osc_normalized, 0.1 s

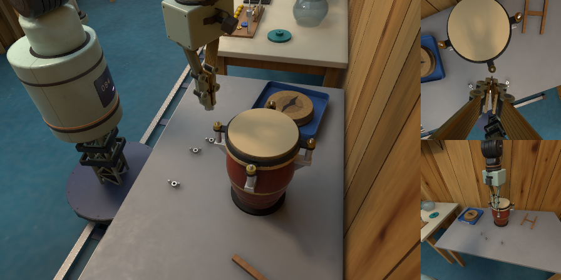R 565 -286 1007, 0 0 -100, -62 -78 0, 3. Base. Camera 678 -870 1470, -13 68 -72, 99 13 -7

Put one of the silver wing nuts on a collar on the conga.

[-0.002, 0.003, 0.002, 0.000, 0.000, 0.000, 1.00, 0.000, 0.000, 0.000]
